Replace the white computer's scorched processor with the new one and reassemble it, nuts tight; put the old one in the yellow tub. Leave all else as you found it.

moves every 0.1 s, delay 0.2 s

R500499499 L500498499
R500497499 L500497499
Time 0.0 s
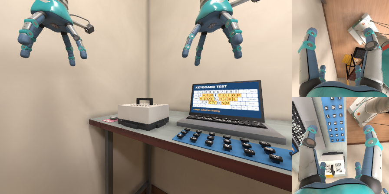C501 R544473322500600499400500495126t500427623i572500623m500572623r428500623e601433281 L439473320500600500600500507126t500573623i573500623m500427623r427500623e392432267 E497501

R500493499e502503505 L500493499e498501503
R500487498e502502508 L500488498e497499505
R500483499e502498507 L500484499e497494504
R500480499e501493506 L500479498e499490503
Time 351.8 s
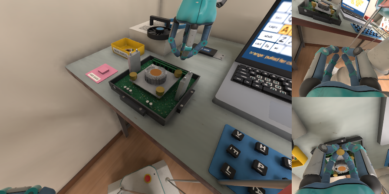C550 R525537322500600500487500401013t500487623i513500623m500514623r487500622e595465322 L468549243581527552541411481013t500514623i513500624m500487624r487500623e387515157 E479550

R473494499500459500500
R473496500500463500500e473497506
R475500500500469500500
R481503499501478501500
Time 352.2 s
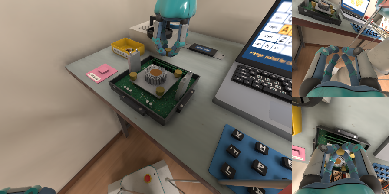C550 R514535322500600500548500412013t500487623i513500623m500514623r487500622e584465325 L468549243581527552541411481013t500514623i513500624m500487624r487500623e387515157 E479550

R490507499501487501500
R497506500500494500500
hold
hold
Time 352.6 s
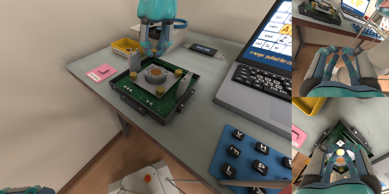C550 R506537322500600500575501434013t500487623i513500623m500514623r487500622e575466327 L468549243581527552541411481013t500514623i513500624m500487624r487500623e387515157 E479550

R501499499
hold
hold
hold
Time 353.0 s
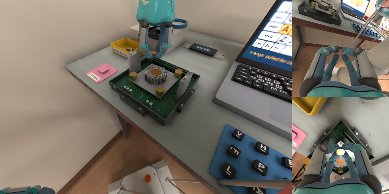C550 R505538322500600500576500436013t500487623i513500623m500514623r487500622e575466327 L468549243581527552541411481013t500514623i513500624m500487624r487500623e387515157 E479550

Re496491500
Re494480501 Le501500499
Re492476501
Re490477499
Re492480499
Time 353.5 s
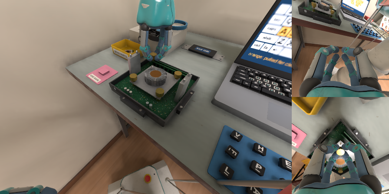C550 R505539322500600500576500435013t500487623i513500623m500514623r487500622e574463327 L468550243581527552541411481013t500514623i513500624m500487624r487500623e387515157 E479550

hold
hold
hold
hold
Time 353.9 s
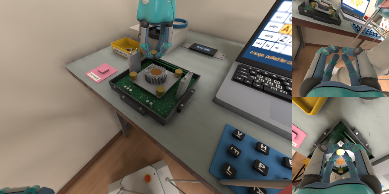C550 R505537322500600500576500435013t500487623i513500623m500514623r487500622e571454326 L468549243581527552541411481013t500514623i513500624m500487624r487500623e387515157 E479550

R500503500
R500507500
R500508500
R500507500
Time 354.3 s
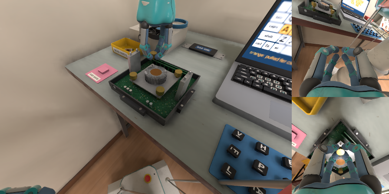C550 R505538322500600500576500435013t500487623i513500623m500514623r487500622e571455327 L468549243581527552541411481013t500514623i513500624m500487624r487500623e387515157 E479550

R500506500
R500505500
hold
R501501500
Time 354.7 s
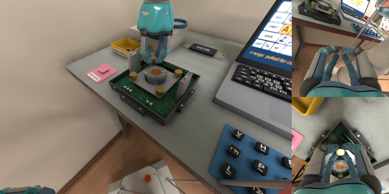C550 R505542322500600500576500435013t500487623i513500623m500514623r487500622e570458327 L468549243581527552541411481013t500514623i513500624m500487624r487500623e387515157 E479550

hold
hold
R500499500
R500500500
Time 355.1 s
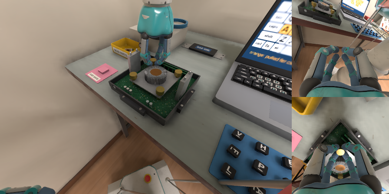C550 R505543322500600500576500435013t500487623i513500623m500514623r487500623e570458327 L468549243581527552541411481013t500514623i513500624m500487624r487500623e387515157 E479550

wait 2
R500499501t500506497i492500496m500492496r508500496
Rt500499500i499500500m500499500r501500500
Rt500498500i501500500m500501500r499500500
R500499500t500497500i503500500m500502500r498500500
Rt500497500i504500500m500503500r497500500
R500498500t500497500m500503500r497500500
R500494500
R500490499t500498500i502500500
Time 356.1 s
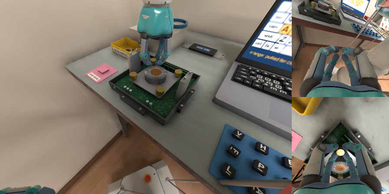C550 R505543322500600500576500435019t500484623i516500623m500517623r484500623e570458327 L468549243581527552541411481013t500514623i513500624m500487624r487500623e387515157 E479550

R500486499m500501500r499500500
R501483499r499500500
R501484499t500499500i501500500m500501500r499500500
R500487500r499500500
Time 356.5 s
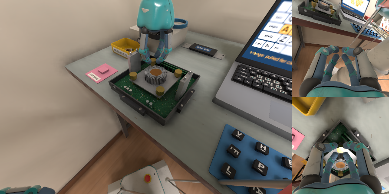C550 R505540322500600500576500435024t500481623i519500623m500519623r482500623e571456327 L468549243581527552541411481013t500514623i513500624m500487624r487500623e387515157 E479550

R500493500
R500497499
hold
hold
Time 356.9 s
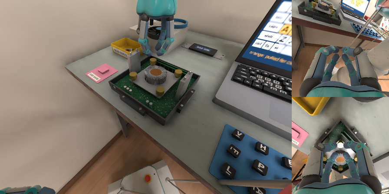C550 R505535322500600500576500435025t500481623i520500623m500520623r481500623e572454326 L468549243581527552541411481013t500514623i513500624m500487624r487500623e387515157 E479550

R500500500500485500500t500504500i496500500m500495500r504500500
R500501500500471500500i495500500r505500500e498499500
R500501500500466500500t500504500i495500500m500494500r505500500
R500501499500468500500t500504500i495500500m500494500r505500500
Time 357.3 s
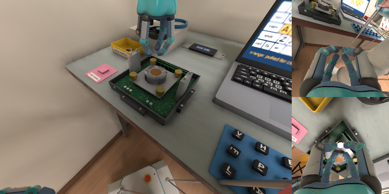C550 R505535322500600500585500448022t500482623i518500623m500518624r482500623e572454326 L468549243581527552541411481013t500514623i513500624m500487624r487500623e387515157 E479550

R500502499500480500500t500504500i495500500m500494500r505500500
R501502500t500504501i495500500m500494500r505500500
R501502500500499500500t500504501i494500500m500494500r506500500
R500502499t500505500i494500500m500494500r506500500
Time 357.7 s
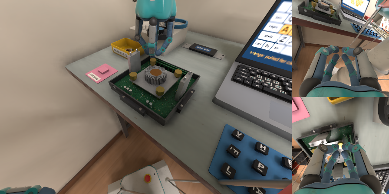C550 R505536322500600500598500482010t500487623i513500623m500511624r488500624e571454326 L468549243581527552541411481013t500514623i513500624m500487624r487500623e387515157 E479550

R500502499t500506499i494500499m500494499r506500499
R500502499t500506499i494500499r506500499
Rt500503499i496500498m500495498r504500498
R500501500t500505497i492500496m500490495r508500496
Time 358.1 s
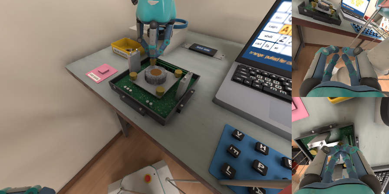C550 R505537322500600499598500483002t500492624i508500624m500507625r492500624e571455327 L468549243581527552541411481013t500514623i513500624m500487624r487500623e387515157 E479550

Rt500505497i491500496r509500496
R501501499
R501505499i492500496
R500508499500504500500r508500496
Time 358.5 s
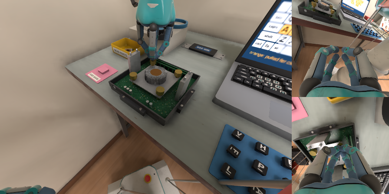C550 R505538322500600499598500483000t500493624i507500624m500506625r493500624e571456327 L468549243581527552541411481013t500514623i513500624m500487624r487500623e387515157 E479550

R500506500500525500500
R500507500500547500500e498503500
R500506500500557500500
R500506500500560500500i493500496m500491496r507500496
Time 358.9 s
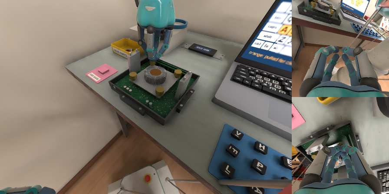C550 R505539322500600500591500458000t500493624i507500624m500506624r493500624e571457327 L468549243581527552541411481013t500514623i513500624m500487624r487500623e387515157 E479550

R500506500499561500500m500492496
R500506500499560501500
R499506500500560500500e499504501
R499506500500560500500e498504501
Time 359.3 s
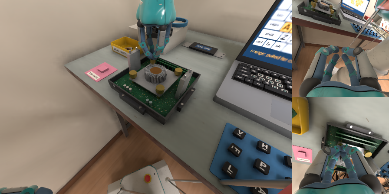C550 R505538322500600500525500403000t500493624i507500624m500506624r493500624e571456327 L468548243581527552541411481013t500514623i513500624m500487624r487500623e386514157 E479550

R499506500500560500500i493500496e497505500
R500506501500560500500r506500496e499506501
R500506501499560500500i494500496m500493496e499507499
R500506501499561500500i494500497e498505500
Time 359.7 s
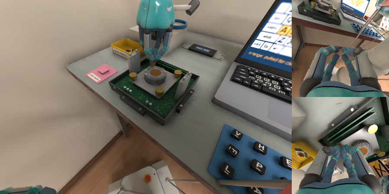C550 R505540322500600501440501420000t500493624i507500624m500506624r493500624e571458327 L468549243581527552541411481013t500514623i513500624m500487624r487500623e387515157 E479550

R500505501500561500500
R500505500500560500500i493500497r507500497
R500505500499560500500m500492497
R500505500499560500500e500505500
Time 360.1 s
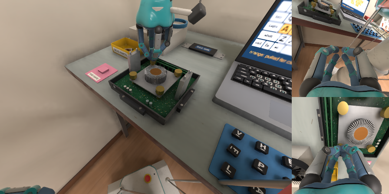C550 R505539322500600501400500497000t500493623i507500623m500506623r493500623e571458327 L468548243581527552541411481013t500514623i513500624m500487624r487500623e387515157 E479550

R500505500500560500500r508500497e499504500
R501505500500560500500e499505500
R501505500499561500500i492500497e501505501
R501505500499561500500e502506500
